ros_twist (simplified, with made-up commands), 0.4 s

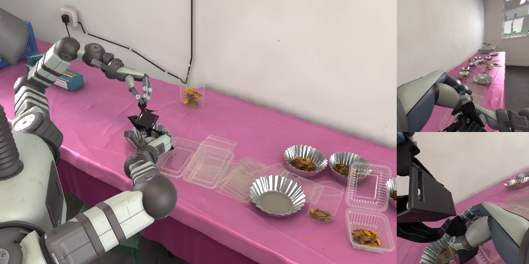R 388 349 119, -13 96 -25, 99 14 4, 40, tips 13 9 105, 18 61 105, 4 62 105, -10 63 102. L 360 321 267, 21 -67 -71, -98 -10 -19, 0, tips 13 -31 105, 19 -42 105, 4 -40 105, -11 -38 102. Camera 308 -646 843, 18 79 -59, 98 -21 1

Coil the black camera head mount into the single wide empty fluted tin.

right_twist: {linear: {x: 0.000, y: 0.000, z: 0.000}, angular: {x: 0.00, y: 0.00, z: 0.00}}
right_gripper: {position: 0.025}
right_thumb: {thumb_x: 0.000, thumb_y: 0.014, thumb_z: 0.000}
right_index: {index_x: 0.000, index_y: -0.015, index_z: 0.000}
right_middle: {middle_x: 0.000, middle_y: -0.015, middle_z: 0.000}
right_ring: {ring_x: 0.000, ring_y: -0.015, ring_z: 0.000}
left_twist: {linear: {x: 0.000, y: 0.000, z: 0.000}, angular: {x: 0.00, y: 0.00, z: 0.00}}
left_gripper: {position: 0.000}
left_thumb: {thumb_x: 0.000, thumb_y: 0.000, thumb_z: 0.000}
left_index: {index_x: 0.000, index_y: 0.000, index_z: 0.000}
left_middle: {middle_x: 0.000, middle_y: 0.000, middle_z: 0.000}
left_ring: {ring_x: 0.000, ring_y: 0.000, ring_z: 0.000}
